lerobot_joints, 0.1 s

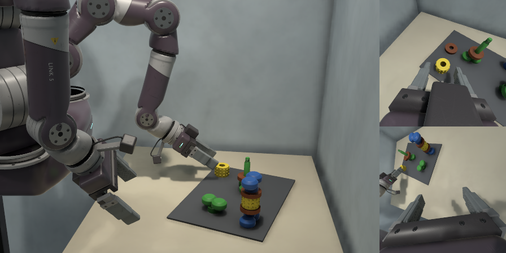R joints 41 -10 54 139 -78 -40 -145, 266 -180 163, 49 42 -77, 14 -91 -40, 94. L joints 14 38 51 107 -11 -70 -3, 453 244 56, 82 2 -58, 2 -100 0, 60. Torso joints 697. Base. Camera 368 -980 587, 2 94 -33, 100 -1 1
{"right_j1.pos": 40.7, "right_j2.pos": -10.4, "right_j3.pos": 54.2, "right_j4.pos": 139.0, "right_j5.pos": -77.8, "right_j6.pos": -40.4, "right_j7.pos": -145.4, "right_grip.pos": 100, "left_j1.pos": 13.7, "left_j2.pos": 37.6, "left_j3.pos": 50.8, "left_j4.pos": 107.3, "left_j5.pos": -10.8, "left_j6.pos": -70.3, "left_j7.pos": -3.3, "left_grip.pos": 64, "t1.pos": 696.5, "forward.pos": 0.0, "left.pos": 0.0, "turn_left.pos": 0.0}

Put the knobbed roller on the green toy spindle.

{"right_j1.pos": 40.7, "right_j2.pos": -10.4, "right_j3.pos": 54.2, "right_j4.pos": 139.0, "right_j5.pos": -77.8, "right_j6.pos": -40.4, "right_j7.pos": -145.4, "right_grip.pos": 100, "left_j1.pos": 13.0, "left_j2.pos": 39.6, "left_j3.pos": 50.0, "left_j4.pos": 104.7, "left_j5.pos": -10.2, "left_j6.pos": -68.9, "left_j7.pos": -2.9, "left_grip.pos": 64, "t1.pos": 696.5, "forward.pos": 0.1, "left.pos": 0.0, "turn_left.pos": 0.0}
